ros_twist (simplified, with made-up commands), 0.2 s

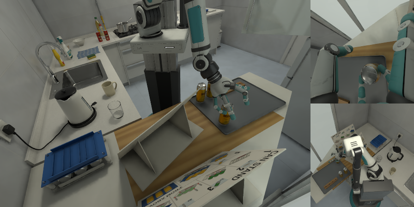R 412 474 153, 26 63 -73, -28 -67 -68, 87, tips 0 -50 147, 113 -37 129, 32 41 147, -32 41 147, -108 -35 133. Camera 942 301 637, -69 -28 -67, -26 96 -13

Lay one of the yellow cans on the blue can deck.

twist: {linear: {x: 0.004, y: -0.003, z: 0.095}, angular: {x: 0.00, y: 0.00, z: 0.00}}
gripper: {position: 0.072}
thumb: {thumb_x: 0.000, thumb_y: 0.000, thumb_z: 0.000}
index: {index_x: 0.000, index_y: 0.000, index_z: 0.000}
middle: {middle_x: -0.006, middle_y: -0.001, middle_z: -0.005}
ring: {ring_x: 0.006, ring_y: -0.001, ring_z: -0.006}
little: {little_x: -0.010, little_y: 0.001, little_z: -0.005}
